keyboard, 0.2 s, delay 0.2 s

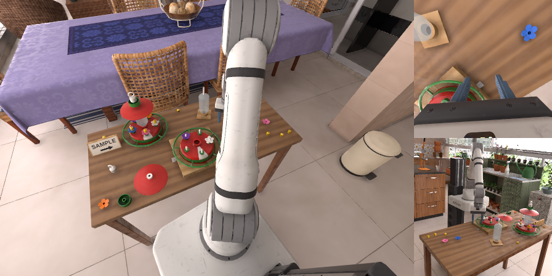R 93 638 606, -1 100 0, 98 1 -20, 54. Base. Head -31 52. Camera 740, 0 79 62, 100 0 0

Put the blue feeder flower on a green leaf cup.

> d41 f14 w16
